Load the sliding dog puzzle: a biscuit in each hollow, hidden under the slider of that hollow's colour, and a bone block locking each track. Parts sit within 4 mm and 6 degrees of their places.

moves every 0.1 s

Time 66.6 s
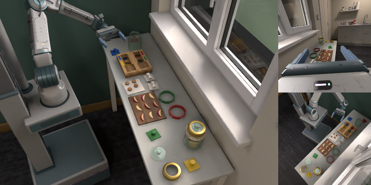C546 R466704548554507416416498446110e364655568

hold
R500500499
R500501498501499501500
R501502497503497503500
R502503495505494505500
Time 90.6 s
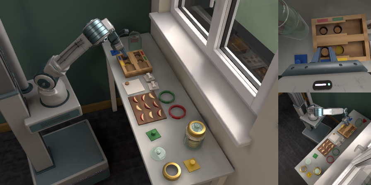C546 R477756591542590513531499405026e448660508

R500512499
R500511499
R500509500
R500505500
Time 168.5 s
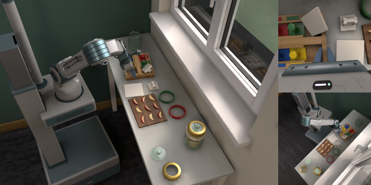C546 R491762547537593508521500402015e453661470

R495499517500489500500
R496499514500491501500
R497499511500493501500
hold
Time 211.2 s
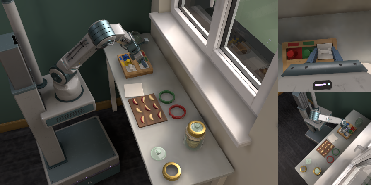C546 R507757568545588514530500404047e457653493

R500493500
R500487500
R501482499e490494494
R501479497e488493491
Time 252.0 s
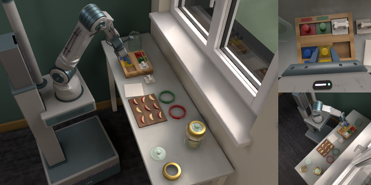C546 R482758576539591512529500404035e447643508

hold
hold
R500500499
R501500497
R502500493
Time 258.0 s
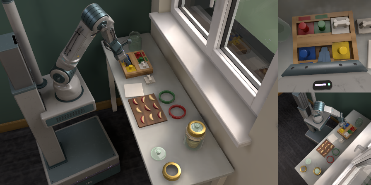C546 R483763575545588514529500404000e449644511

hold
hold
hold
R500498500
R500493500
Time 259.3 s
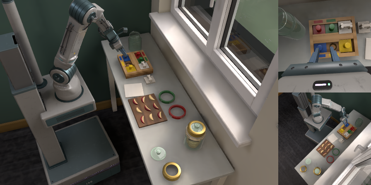C546 R476749584543589513529500404036e436637513

R490502516
R497506510
R501506504
R501503502
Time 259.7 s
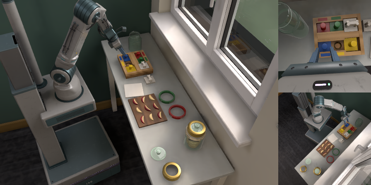C546 R474750589542590513529500404036e440639516

hold
R500500500
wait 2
R502504501
R504508501
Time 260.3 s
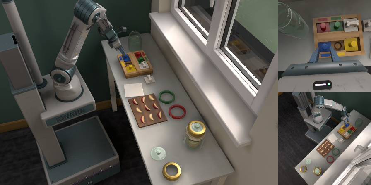C546 R474751589542590513529500404036e441639517

R507512502
R509514503
R508514503
R506512502
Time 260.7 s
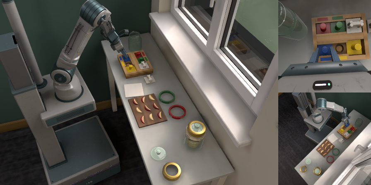C546 R477756590542590513529500404036e447643519

R503507501
hold
hold
R500500500
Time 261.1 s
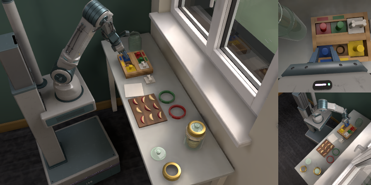C546 R478758590542590513529500404036e449644520

R500500500500499500482
hold
hold
hold
R501500498
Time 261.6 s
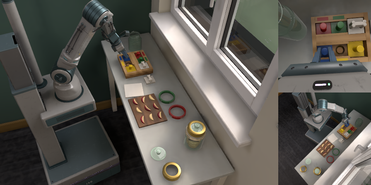C546 R478758590542590513530500405023e449644520

R502500495
R503500489
R505500483
R507500479e494496485
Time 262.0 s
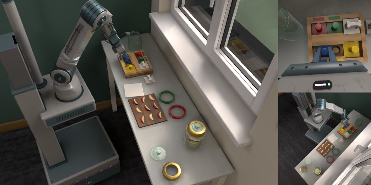C546 R479758586542590513530500405023e447643517

R507500478
R506500480
R505500485500500500500
R503500490
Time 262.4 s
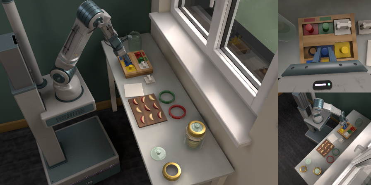C546 R481758578542590513530500405023e444641512

R502500494
hold
hold
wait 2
R500500500500500500510
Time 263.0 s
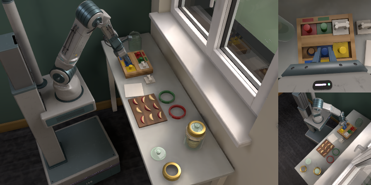C546 R482758577542590513530500405023e443641511

hold
hold
hold
R500497500
R499494500
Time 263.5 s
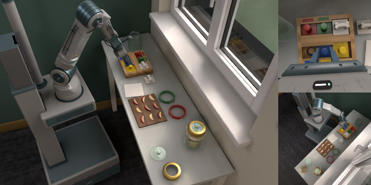C546 R482758577542590513530500405033e443640511

R498488499
R497483499
R497482503
R496486512500501499500
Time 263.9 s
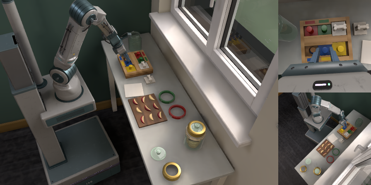C546 R481752577542590513530500405033e436637510

R496491521501501499467e504501508
R495496527501500498500e512505513
R495504526501500498500e518509516
R496514522
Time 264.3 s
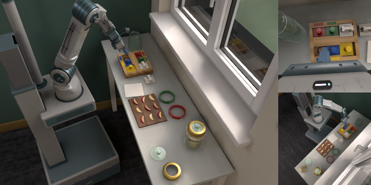C546 R479750587544589514529500404000e440639515

R498520514
R499522506
R500520501500500499500
R500516499
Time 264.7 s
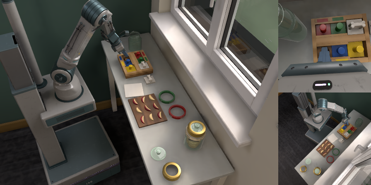C546 R478758590545588514529500404000e448644521

R500510500
R500505500
hold
hold
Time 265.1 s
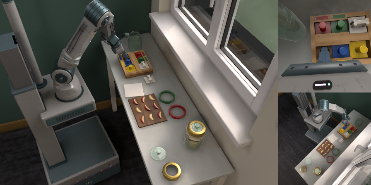C546 R478762590545588514529500404000e450645522

hold
R500501500
R500503500
R500505500
hold
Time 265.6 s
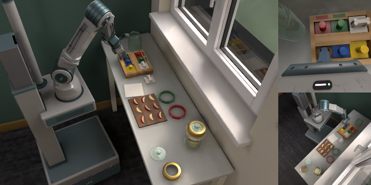C546 R479763590545588514529500404000e451646523

R499502500
R500500500
hold
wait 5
R499501500
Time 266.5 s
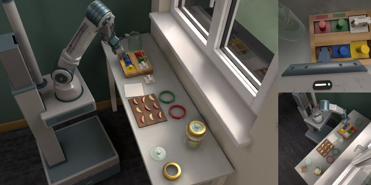C546 R479763590545588514529500404000e451646523

hold
hold
hold
R498501500
hold
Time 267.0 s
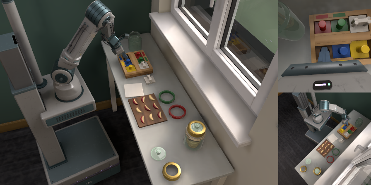C546 R478763590545588514529500404000e451646523

R497501499
hold
hold
hold
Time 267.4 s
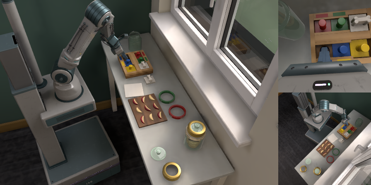C546 R477763590545588514529500404000e451646523

R500497500
R500493500
R500484500
R500477499
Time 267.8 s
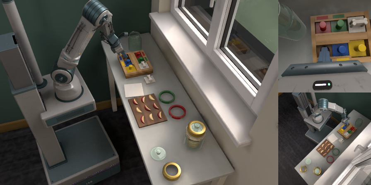C546 R477760590545588514529500404000e448644522

R501472495
R502473488500500501536
R503482476499500502500e473485478
R504491464499500503500e474488476
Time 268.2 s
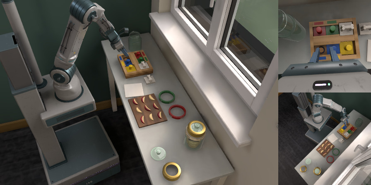C546 R478750583544589513529500404036e437637515

R506496456499500503500e473489476
R506497454499500503500e472489478
R505498459499500503500e476492481
R505499466e482496484
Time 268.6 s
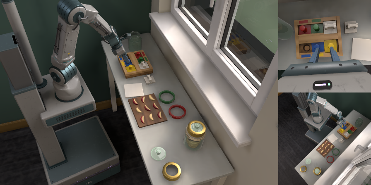C546 R480748566540591513529500404036e426633506

R504503477499501502500e493499489
R504506488e503502495
R503506496e507502499
R502503499
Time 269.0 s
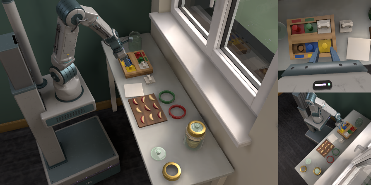C546 R482750561539591512528500404036e425633503

hold
R501501500
hold
hold
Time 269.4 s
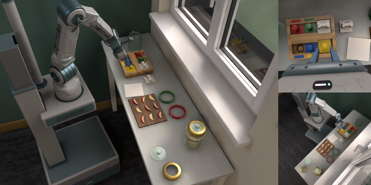C546 R482751561539591512528500404036e426633504

R502503501
R504507502500499500500
R507512503
R509514503
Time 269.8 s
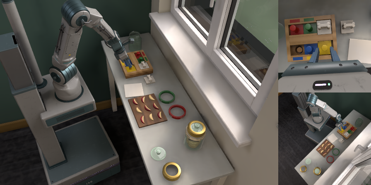C546 R484754562539591512529500404036e430635504

R508514502
R506511502
R503507501
hold
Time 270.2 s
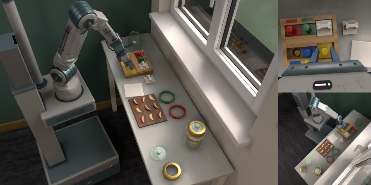C546 R486758563539591512529500404036e437638504

hold
R500500500
R500500500500500500482
hold
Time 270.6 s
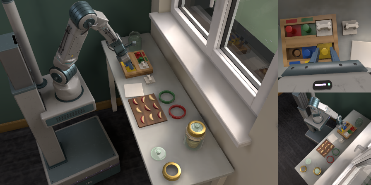C546 R486758563539591512529500404023e438638504

hold
R500500500
R500500502
R499500505
R497500510
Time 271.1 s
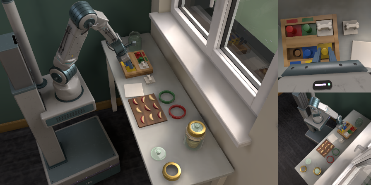C546 R486758563539591512529500404023e438638505

R495500516
R493500521
R493500522
R494500520
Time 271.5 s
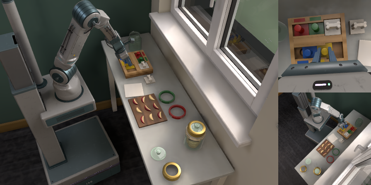C546 R484758570539591512529500404023e441639509

R495500516
R497500511
R498500506
hold
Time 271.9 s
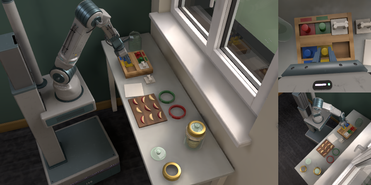C546 R482758576539591512529500404023e443640512

hold
hold
hold
R500500500500500500510
hold
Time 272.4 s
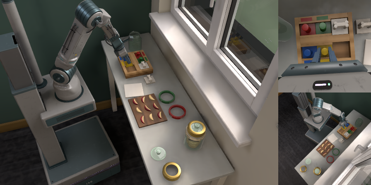C546 R482758576539591512529500404033e443640512

hold
hold
R500497500
R499493500
R498487499e489494494
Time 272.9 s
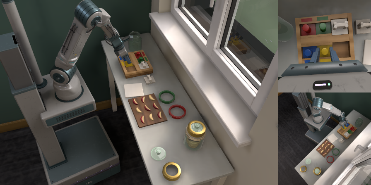C546 R482757576539591512529500404033e442639511

R497481499e483492492
R502480494e480491490
R508484487e483493487
R517491477500500500528e490496482
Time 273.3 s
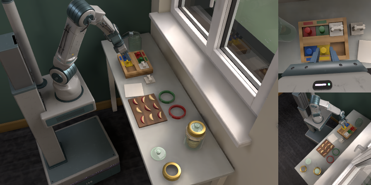C546 R482750575539591512529500404033e435636507

R524496468e496500478
R530498462
R533499458
R534499457
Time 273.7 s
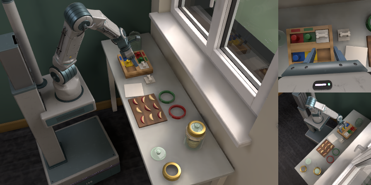C546 R494748559539591512529500404061e434637497

R534499458
R531501463e508512469
R527505470
R520509481
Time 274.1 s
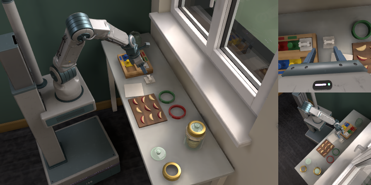C546 R506749544539591512529500404061e437642485

R513511492
R507509499
R503506500
hold
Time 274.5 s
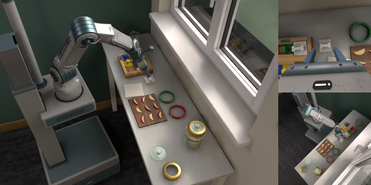C546 R510753542539591512529500404061e441644484

hold
hold
R501503500
R503507500
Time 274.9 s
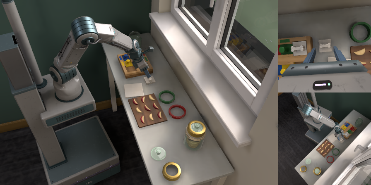C546 R510753541539591512529500404061e441644484

R506513501
R508517501
R508518502
R508518502
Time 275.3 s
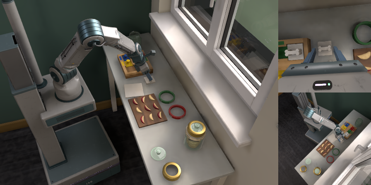C546 R513760542539591512529500404061e447648485

R506514502
R505510501
R503505500
R501503500
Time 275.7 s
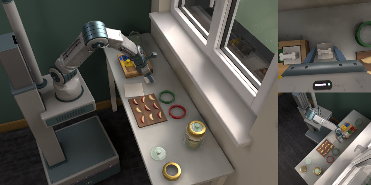C546 R515764542539591512529500404061e451650486

R500501500
hold
R500500500500500500479
hold
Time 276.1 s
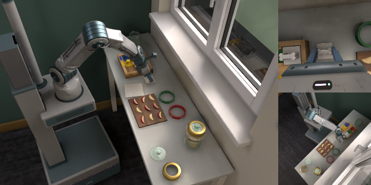C546 R515764542539591512529500404047e451651486

hold
hold
hold
R500500500500500500504
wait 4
R500496500
R500490500
R500480500
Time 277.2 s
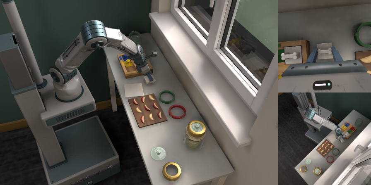C546 R515762542539591512529500404047e450650486

R499472500e484492492
R498467501
R495467503
R485476510501500499500
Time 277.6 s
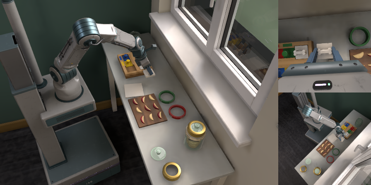C546 R514749543539591512529500404047e443646484

R474486516501500498500
R466495521501500497500
R462498524501500497500
R461500525501500498500
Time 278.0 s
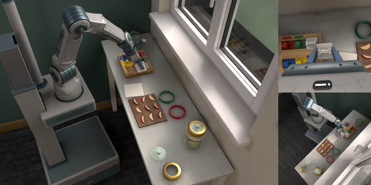C546 R502747551543590513529500404047e432637493

R462500524501500498500
R467502521501500498500
R473504517501499498500
R483508510
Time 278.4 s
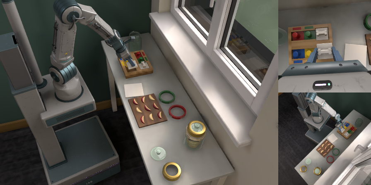C546 R487748560546588514529500404047e422632506

R492511505
R497510502
R500507501
R500503500
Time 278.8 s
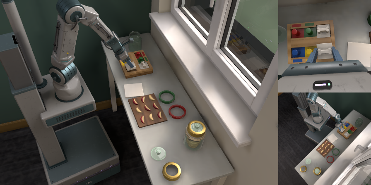C546 R486751561545588515530501404047e425633507

R500502500
hold
hold
hold
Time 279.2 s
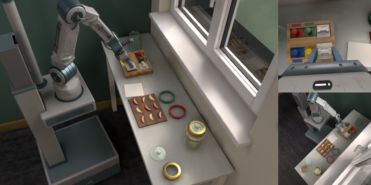C546 R486752561545588515529501404047e425633507

R501501500500501499500
R501503500500501498500
R501505501
R500506501500500499500
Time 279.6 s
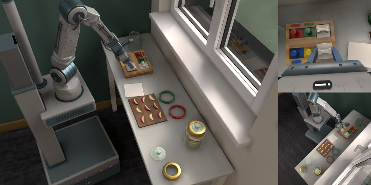C546 R486753561547587514529500404047e427633508

R500505500
R499504500
R499504499
R500505500500500502500
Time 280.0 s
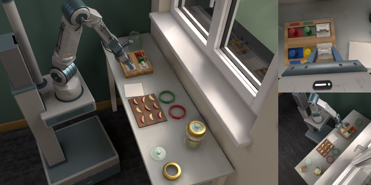C546 R486755561547587514529500404047e430634507

R501505500499500503500
R501505500499500505500
R501505500499500505500
R501505500499500503500
